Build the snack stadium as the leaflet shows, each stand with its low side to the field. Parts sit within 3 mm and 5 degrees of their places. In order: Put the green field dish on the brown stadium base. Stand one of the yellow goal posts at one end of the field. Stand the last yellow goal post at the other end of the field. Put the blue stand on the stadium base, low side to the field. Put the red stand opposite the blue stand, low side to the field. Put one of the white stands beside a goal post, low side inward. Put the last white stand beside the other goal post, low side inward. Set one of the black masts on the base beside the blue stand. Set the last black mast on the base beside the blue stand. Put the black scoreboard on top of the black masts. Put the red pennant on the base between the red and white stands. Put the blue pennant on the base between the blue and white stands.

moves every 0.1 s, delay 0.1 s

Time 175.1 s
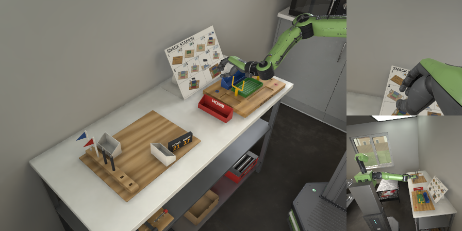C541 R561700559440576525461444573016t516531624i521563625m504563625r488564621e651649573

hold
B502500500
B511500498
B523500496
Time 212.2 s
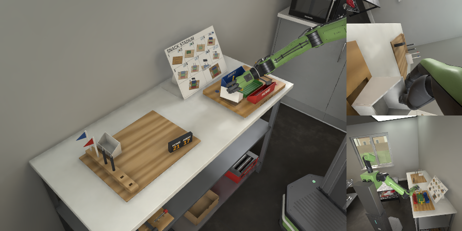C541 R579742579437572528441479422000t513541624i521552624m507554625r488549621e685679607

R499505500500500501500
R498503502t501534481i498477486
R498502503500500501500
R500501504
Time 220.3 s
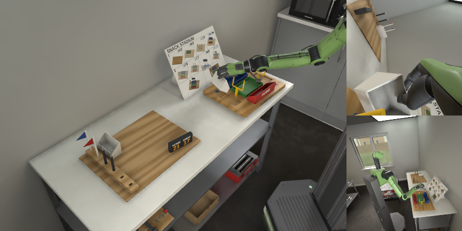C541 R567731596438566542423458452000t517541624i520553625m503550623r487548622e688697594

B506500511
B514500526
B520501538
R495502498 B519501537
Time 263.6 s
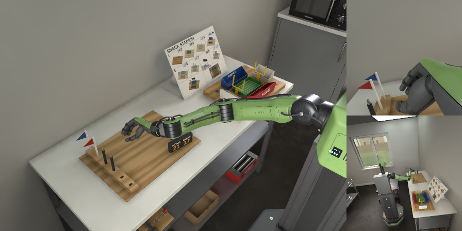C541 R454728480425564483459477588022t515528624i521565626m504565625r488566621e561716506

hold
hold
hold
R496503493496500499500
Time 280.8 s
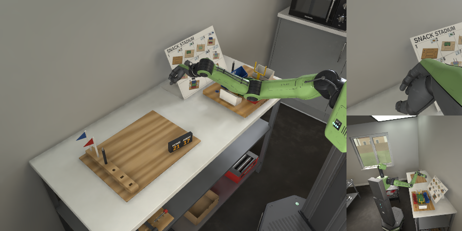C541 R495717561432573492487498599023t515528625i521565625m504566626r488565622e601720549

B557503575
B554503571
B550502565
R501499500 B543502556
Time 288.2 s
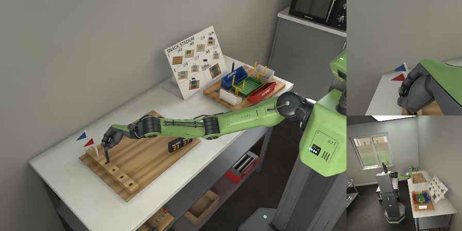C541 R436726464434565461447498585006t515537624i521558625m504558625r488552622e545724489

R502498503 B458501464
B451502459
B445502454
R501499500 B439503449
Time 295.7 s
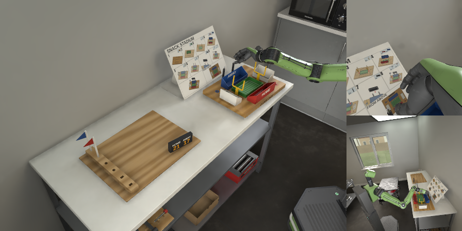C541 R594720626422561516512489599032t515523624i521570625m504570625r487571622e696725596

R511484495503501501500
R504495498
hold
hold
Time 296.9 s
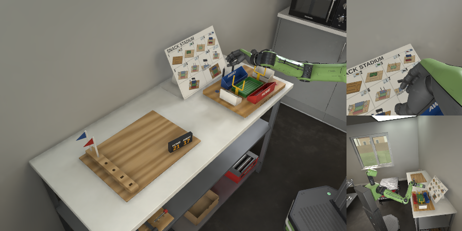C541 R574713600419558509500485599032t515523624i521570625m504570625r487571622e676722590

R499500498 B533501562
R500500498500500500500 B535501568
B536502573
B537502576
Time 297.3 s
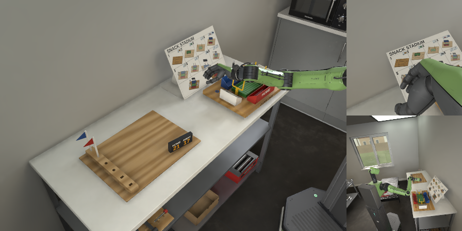C541 R542713559419558493480485597032t515523624i521570625m504570625r487571622e644722569

B537502577
B537502575
B535502573
B533502570
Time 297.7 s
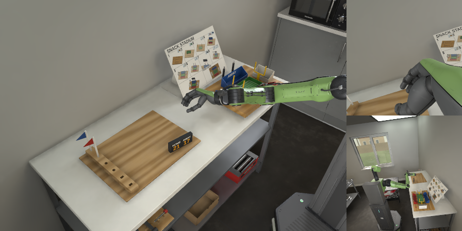C541 R516713503423559474458485590032t515523624i521570625m504570625r487571622e613722538

B531501565
B528501558
B524501551
B520500543
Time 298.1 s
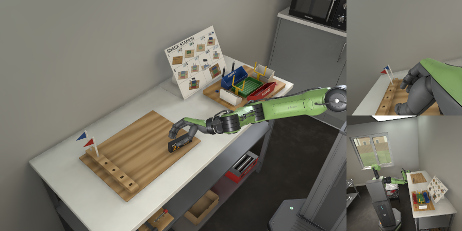C541 R505713454430559459441485580032t515523624i521570625m504570625r487571622e593722507

R501499501 B515500533
R501499502 B510500524
B505500515
R500499502 B502500512
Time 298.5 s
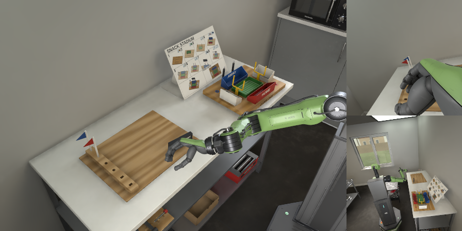C541 R503713428434559453434485573032t515523624i521570625m504570625r487571622e585722490

B500500522
B500500539
R501500497 B500500553
B500500554
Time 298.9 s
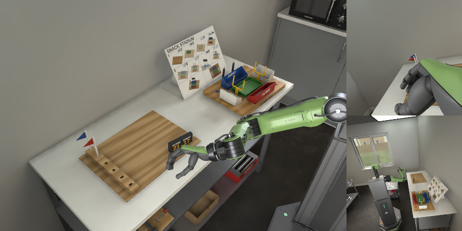C541 R505713416437558449430485569032t515523624i521570625m504570625r487571622e584722482

B499500543
B499500524
R500499503
R499500502
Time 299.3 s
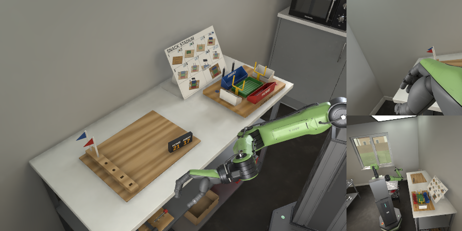C541 R513713391444558441421485560032t515523624i521570625m504570625r487571622e582722467

hold
hold
hold
R492504509505503499500
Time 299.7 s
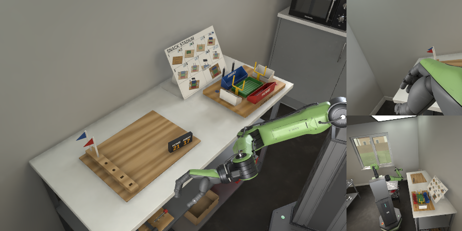C541 R512713392444558441421485560032t515523624i521570625m504570625r487571622e582722468

R483509519509505497500
R477513526513507496500
R476515531514508495500
R477516534515508494500
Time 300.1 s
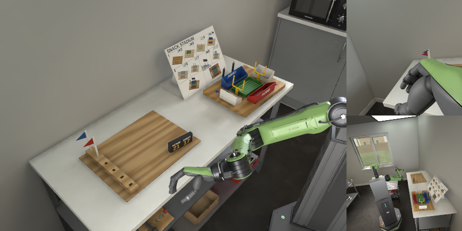C541 R506717399443567452425480563032t515523624i521570625m504570625r487571622e581720468

R478515536515508493500
R481514537515508492500
R483514538514508491500
R485514539514507491500
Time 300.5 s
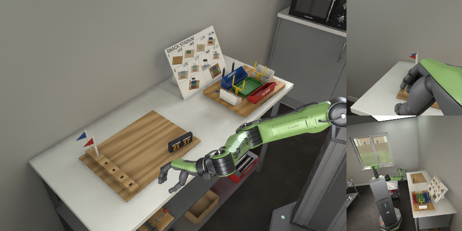C541 R497724414446580474430474566032t515523624i521570625m504570625r487571622e580717468

R488513540513507490500
R490513541513507489500
R492513541512507489500
R495513541512507489500
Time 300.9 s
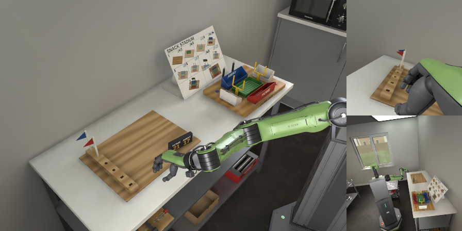C541 R491730432457590497433471568032t515523624i521570625m504570625r487571622e578714468

R497511541511507488500
R500510541511507487500
R502511541510506486500
R505511541510506486500
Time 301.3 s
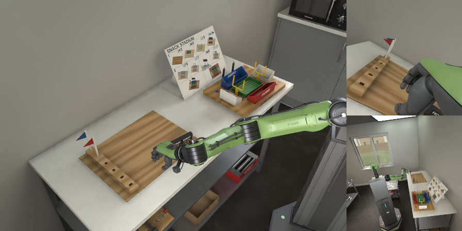C541 R490735450475595516434471570032t515523624i521570625m504570625r487571622e577711469

R507509540509506486500
R509508540508506485500
R511509539507506484500
R513508537506506484500
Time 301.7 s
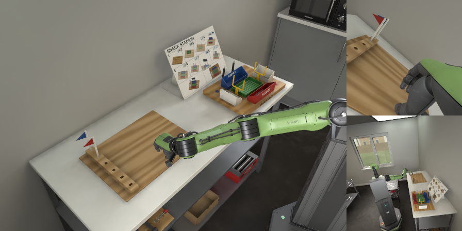C541 R493740468498595530435476572032t515523624i521570625m504570625r487571622e576709470

R515507537505506484500
R517506536504506484500
R519506534504506484500
R520505531503506484500
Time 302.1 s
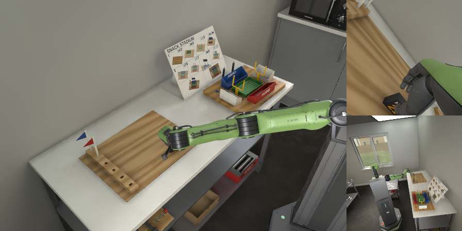C541 R500743484523590536437486576032t515523624i521570625m504570625r487571622e576705471

R520504528502505485500
R518503524501505487500
R516503519501504489500
R510501511500502493500
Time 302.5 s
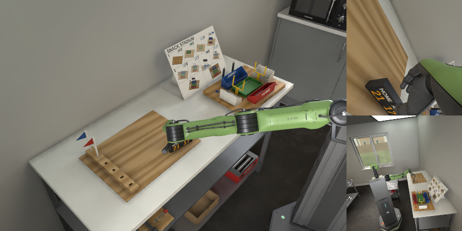C541 R509745496545582536441497581032t515523624i521570625m504570625r487571622e575703472

R504500503
hold
hold
R500507500
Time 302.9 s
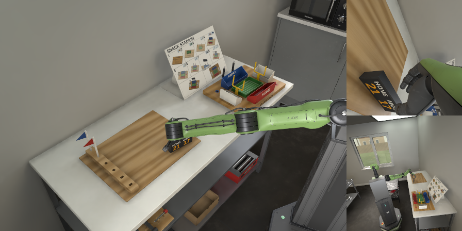C541 R511745499551579535443501582032t515523624i521570625m504570625r487571622e575702472

R500515500500500501500
R500519499500500501500
R500518499
R500517500499500501500
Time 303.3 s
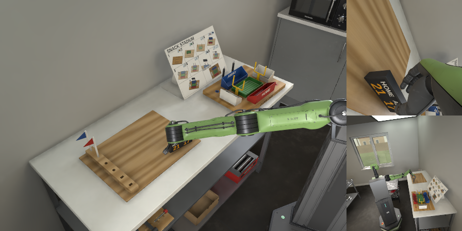C541 R511750499550579535443500582032t515523624i521570625m504570625r487571622e575704471

R500515500
R500509500500500501500
hold
R500500500
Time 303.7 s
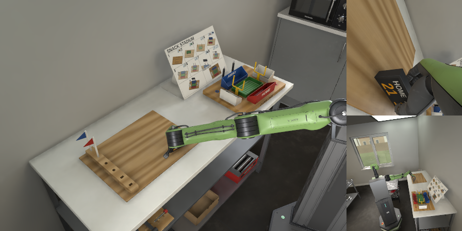C541 R511756499549580534442500582032t515523624i521570625m504570625r487571622e576706470

hold
Rt500505500i500496500m500496500r500496500
Rt500506500i500495500m500495500r500495500
Rt500506500i500495500m500495500r500495500
Rt500505500i500495500m500495500r500495500
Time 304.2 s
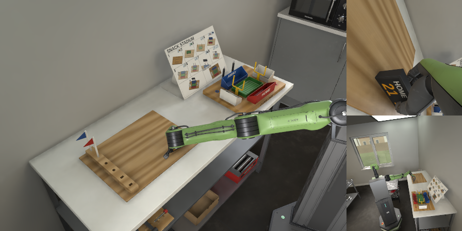C541 R511756499549580535442500582023t515528625i521566625m504566625r487567622e576706470

Rt500504500i500495500m500495500r500495500
Rt500504500i500495500m500495500r500495500
Rt500500499i500494500m500498500r500495500
Rt500505498i499498499m500500499r500495500
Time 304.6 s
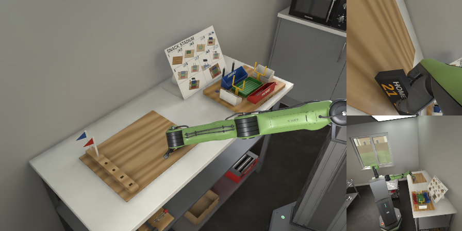C541 R511756499549580535442500582015t515531625i521561626m504561626r487561622e576706470

Rt501510497i499497498m500499499
Rt501515496i499496498m500498499r500498499
R500499500t501513497i500494498r500498499
R500493500t500511497
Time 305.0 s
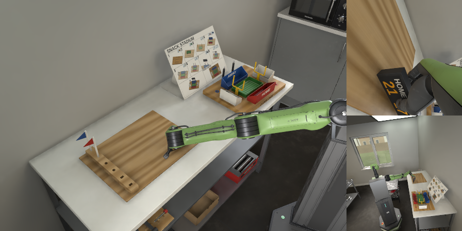C541 R511756499549580535442500582014t516532624i521562625m504561625r487559622e576706470

R499487499i500493498
R497482496499498499500
R495481492497495498500t499510497
R490484486495490497500
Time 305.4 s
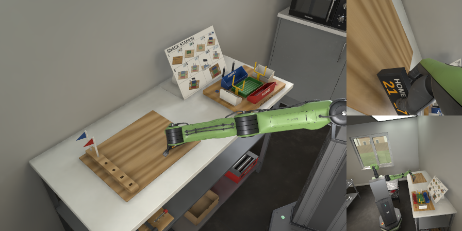C541 R510751498549580535441501581014t516533624i521562626m504561625r487559622e575705470

R486490481493485497500
R483493477493483497500
R483493476493482498500
R483491477494482499500
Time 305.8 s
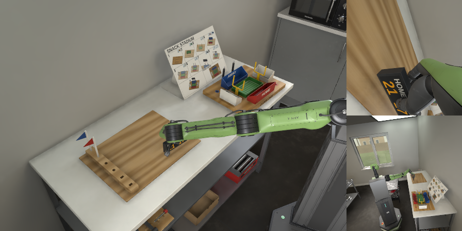C541 R504747489545581537425511566014t516533624i521562626m504561625r487559622e574702469

R483489477494482499500
R483488476495482500500
R482487476495482500500
R482485476496481501500
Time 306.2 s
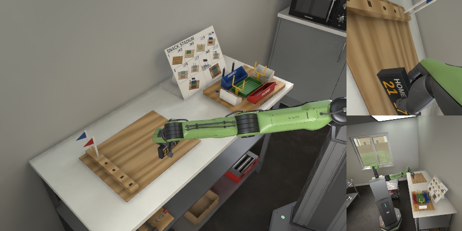C541 R497742480535584541411516542014t516533624i521562626m504561625r487559622e574700466

R482482477497481502500
R483481477497482502500t498510497
R483479477498482503500
R483478477499482504500
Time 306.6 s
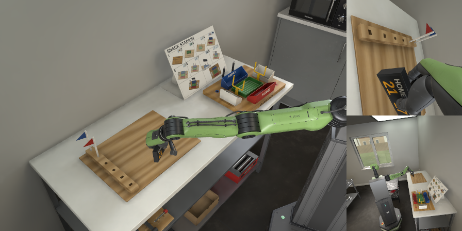C541 R489735470521587545402516516014t516533624i521562626m504561625r487559622e573698462

R484477478499482504500
R485477481500484504500
R488479485500486504500
R493487491500492503500
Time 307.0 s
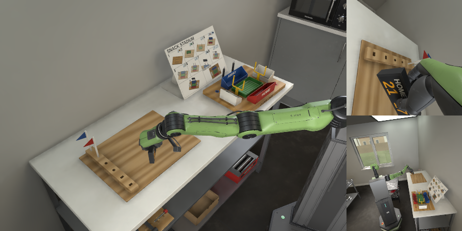C541 R481726461504588548401510491014t515533624i521562626m504561625r487559622e573695459

hold
hold
R500500500
hold
B498500495
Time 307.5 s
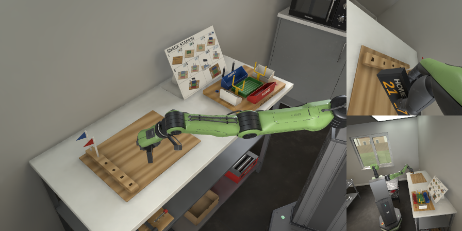C541 R480724460500588548401508486014t515533624i521562626m504561625r487559622e573694459

B495500485
Rt497509497m501497499r501497499 B491500473
R501499504 B487500463
B483501454
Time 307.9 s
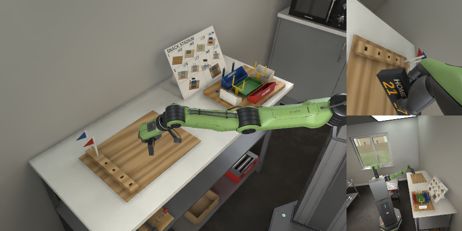C541 R481724474503588548401508491014t515532624i521561625m504561625r487559622e573694466

R501499502 B480501445
R501499502 B477501437
B475502431
B473502425
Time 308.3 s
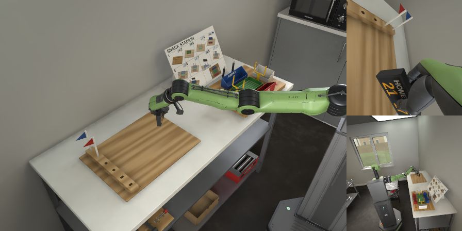C541 R491724519511588547401508508014t515532624i521561625m504560625r488559622e580693493

R501498501 B472502422
B471502421
B471502419
R501499500t499511497 B471502420
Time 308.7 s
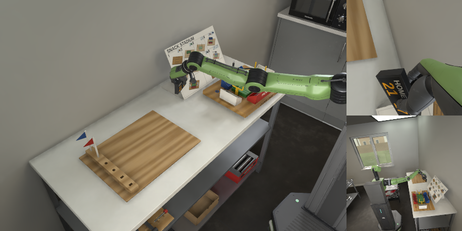C541 R516724578522588543405508531014t515532624i521561625m504560625r488559622e596693531

B472502422
B474502426
B476502431
R500499497 B478502439
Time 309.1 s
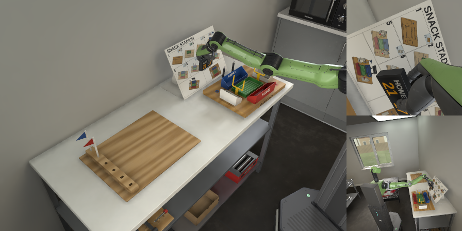C541 R554724628531588536415508552014t515532624i521561625m504560625r488559622e621693564

B481501447
B484501456
R498500498 B487501465
R498500498 B491501475
